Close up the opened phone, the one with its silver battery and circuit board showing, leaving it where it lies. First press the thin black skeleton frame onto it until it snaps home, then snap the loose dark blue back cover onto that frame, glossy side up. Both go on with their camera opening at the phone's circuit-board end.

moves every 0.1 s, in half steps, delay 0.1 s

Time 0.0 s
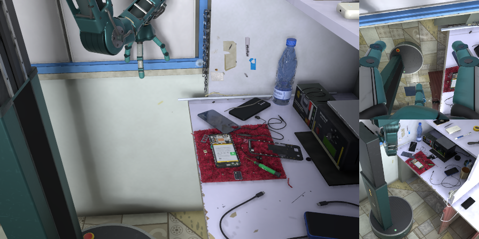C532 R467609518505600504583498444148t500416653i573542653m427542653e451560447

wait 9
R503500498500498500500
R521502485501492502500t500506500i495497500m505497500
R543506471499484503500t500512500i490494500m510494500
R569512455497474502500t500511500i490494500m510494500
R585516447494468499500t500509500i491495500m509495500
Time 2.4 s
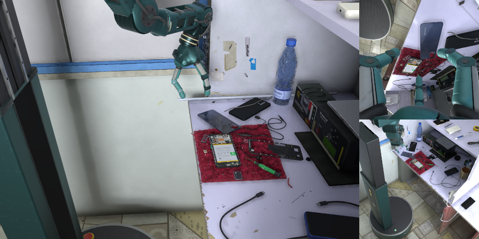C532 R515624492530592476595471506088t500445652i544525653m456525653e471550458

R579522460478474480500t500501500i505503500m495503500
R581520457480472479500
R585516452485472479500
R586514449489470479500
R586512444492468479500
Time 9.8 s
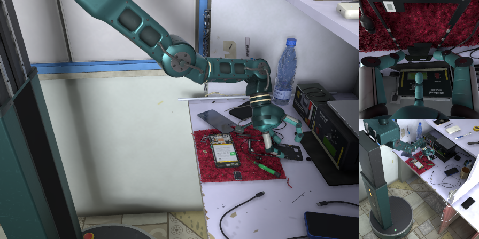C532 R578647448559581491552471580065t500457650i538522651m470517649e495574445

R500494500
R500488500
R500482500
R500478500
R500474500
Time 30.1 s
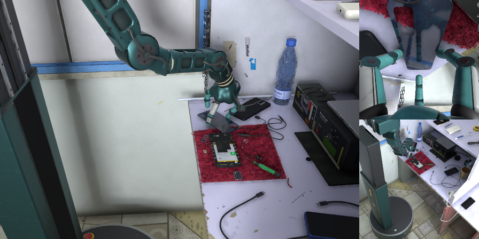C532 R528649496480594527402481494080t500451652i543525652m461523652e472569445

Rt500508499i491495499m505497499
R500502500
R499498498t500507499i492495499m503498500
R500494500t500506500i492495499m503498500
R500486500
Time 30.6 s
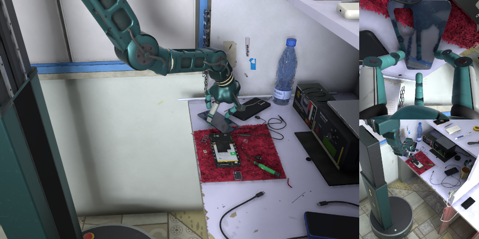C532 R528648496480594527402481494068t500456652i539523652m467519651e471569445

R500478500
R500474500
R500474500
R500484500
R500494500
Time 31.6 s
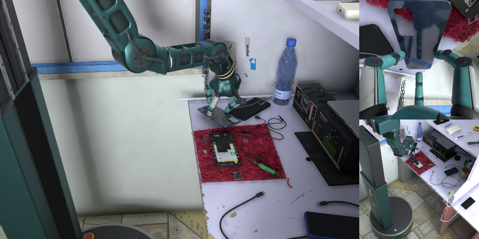C532 R528642496480594527402480494066t500456652i539523652m469518651e470570443

R501496490500520500500
R499496484500528500500
R500496481498536501500
R499496479498540501500
R498496482500540500500
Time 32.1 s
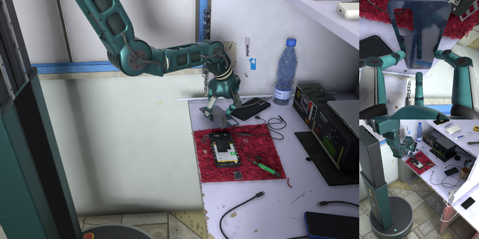C532 R529642493485594530403480514066t500456652i539523652m469518651e467571441

R498496482499538498500
R499496479497538499500
R499496479497540499500
R500496481498540501500
R500498481500538500500
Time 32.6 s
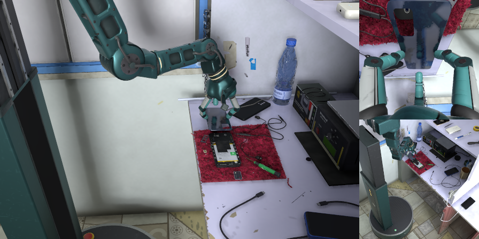C532 R529640488497595532414481548066t500456652i539523652m469518651e462573439

R500496481499538498500
R499498479499540498500
R500498481499540498500
R498498482499538498500
R500498481499538498500
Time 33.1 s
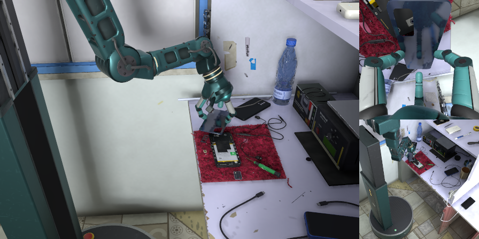C532 R529640483510595531437482575066t500456652i539523652m469518651e460574438

R500498481499540498500
R501498483499540498500
R501498483499538498500
R501498483500538500500
R501500483500540500500
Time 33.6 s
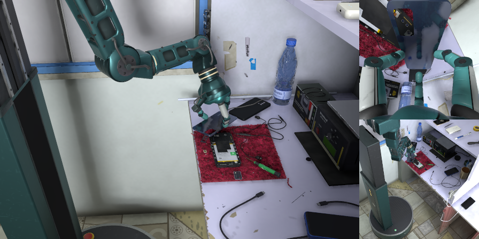C532 R530639478522594525467484593066t500456652i539523652m469518651e460574439

R503500482501540497500
R504500483501538497500
R502500485501538497500
R504500483501540497500
R504500483501540497500
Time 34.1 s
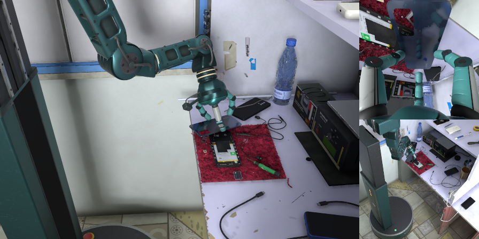C532 R530639473531594516501483599066t500456652i539523652m469518651e462573440

R504500483501538497500
R505502485501538497500
R504502483501540497500
R504502483502540499500
R506502482502538499500
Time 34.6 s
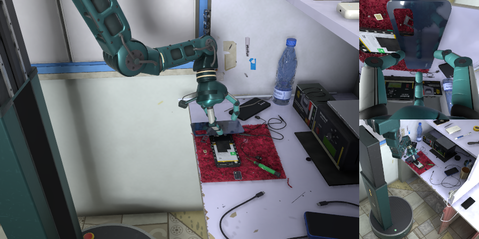C532 R532639468538593503536482591066t500456652i539523652m469518651e465572442

R507500484501538497500
R503502482501540497500
R504502483502540499500
R506502482502540499500
R505502481502538499500
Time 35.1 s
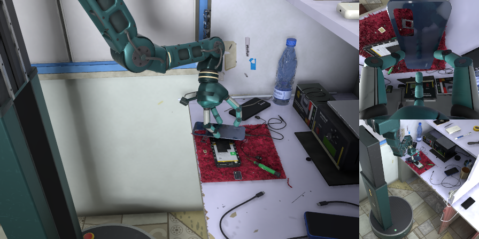C532 R533640463539592491566480573066t500456652i539523652m469518651e470570444

R503502482502538499500
R503502482502540499500
R503500482502540499500
R502500480502538499500
R500502481503538501500
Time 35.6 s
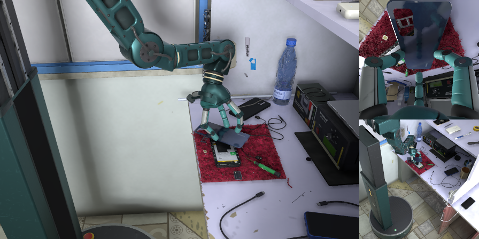C532 R534640458534591478587478544066t500456652i539523652m469518651e475567445

R500502481501540502500
R500500481501540502500
R499500479501538502500
R499500479501538502500
R499502479501540502500
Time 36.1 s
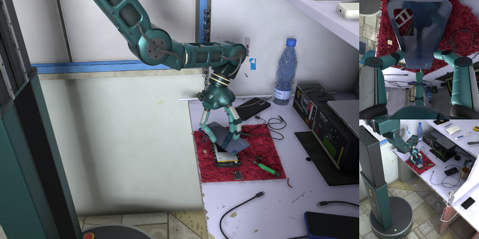C532 R533641453524592469597478510066t500456652i539523652m469518651e480565444

R496502479499540503500
R496500479499540503500
R496502479499538503500
R497502480499538503500
R498502485498530501500
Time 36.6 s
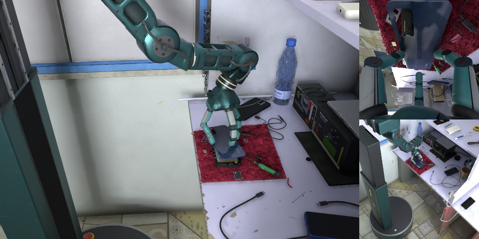C532 R532641447509592462595480475066t500456652i539523652m469518651e486562441

R498500489500522500500i493495499
R499500494
hold
R500500500500500500500
R500500500
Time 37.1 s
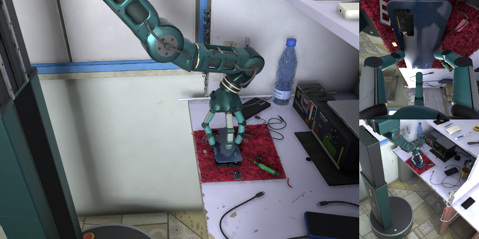C532 R531641444502592461589481460066t500456652i539523653m469518651e487562440

hold
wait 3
R500502500498500501500
R499508503496500500500
R499510503
R499510503
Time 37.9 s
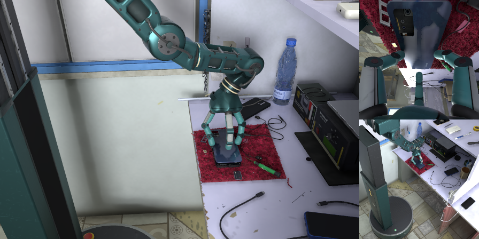C532 R531642445502591459589480460066t500456652i539523653m469518651e489561440

R498510501
R500510500
R500508500
R502506499
R500506500
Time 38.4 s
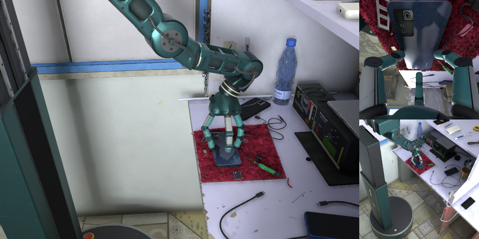C532 R531645445502591459589480460066t500456652i539523653m469518651e490559441

R500508500
R500510500
R499512498
R499516498498500501500
R499518498e516484507
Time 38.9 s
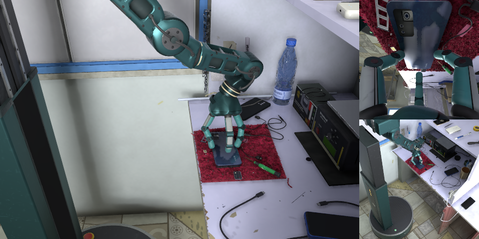C532 R531645445502591459589480460066t500456652i539523652m469518651e491558442

Re512486504
R496516498
hold
hold
R496506498
R496498498t500505500i494497500
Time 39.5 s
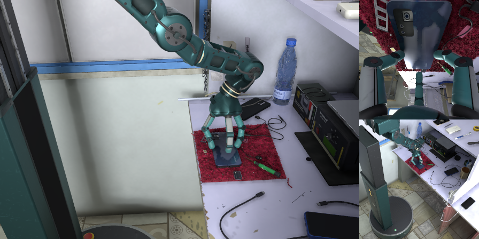C532 R532645445502591459589480460066t500456652i539522652m469518651e493556442

Rt500501500i498499500
R499498498t500499500i501500500
Rt500498500m499501501
Rt500497500i502501500m498501501
Rt500496500i502501500m497502501
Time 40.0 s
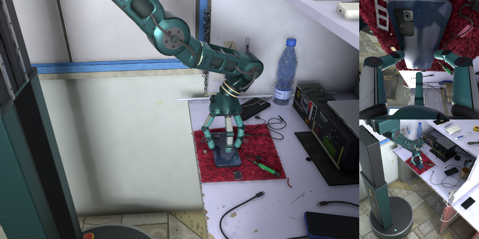C532 R531645445502591459589480460068t500455652i540523652m469518652e491558442

Rt500494500i505503500m494504501
Ri506503500m491505500
Ri504502500m491505500
Rm493504500
hold
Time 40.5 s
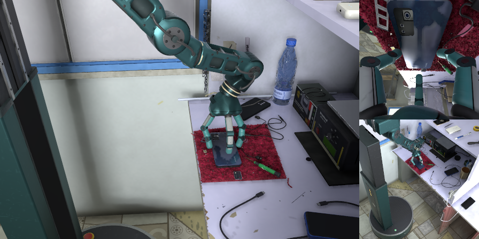C532 R531645445502591458589480460083t500449653i545526653m460523653e491558442

Rm497502500
Rt500498500i501501500m496502500
R500494500
R497486499t500498500
R494482499502500492500
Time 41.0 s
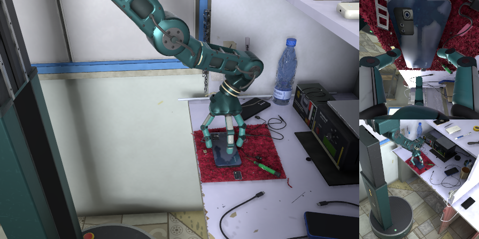C532 R531645445502591458589480460089t500447653i546526652m454526653e491558442

R489478497504500483500
R483470496504500476500
R478462495505500471500
R478458495506500468500
R478458495508498467500
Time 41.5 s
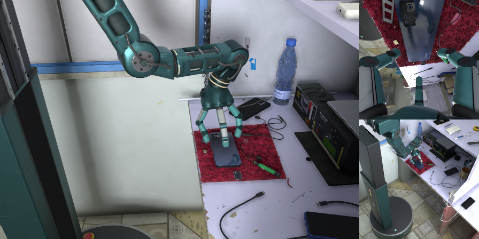C532 R528636444519591462584465459091t500446653i546527652m454527653e473569436

R478458495508498467500
R478460495508500467500
R478458495508500467500
R479460497506500468500
R483468496505500474500
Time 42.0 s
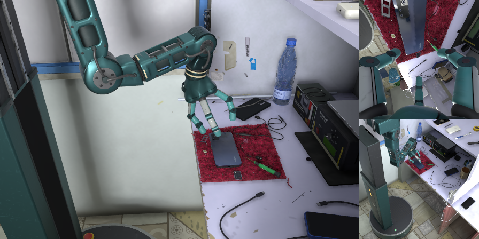C532 R523625443545584469571445456091t500446653i546527652m454527653e451576428

R489478497503500482500
R494490499502500492500
hold
hold
hold
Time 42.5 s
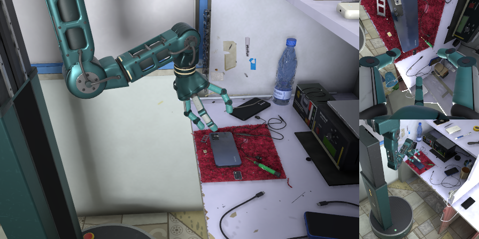C532 R521621442554579471565439454091t500446653i546527652m454527653e442577424

hold
hold
hold
hold
hold
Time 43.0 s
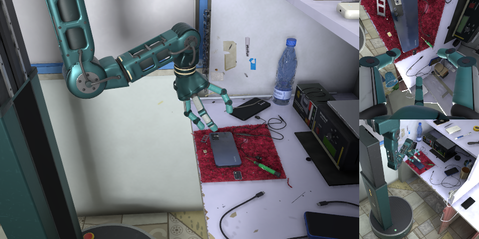C532 R521621442554579471565439454091t500446653i546527652m454527653e443577424

hold
hold
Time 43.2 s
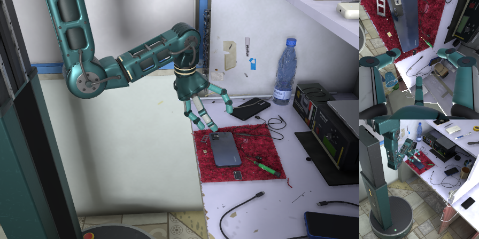C532 R521621443554579471565439454091t500446653i546527652m454527653e443577424

hold
hold
hold
hold
hold
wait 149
done
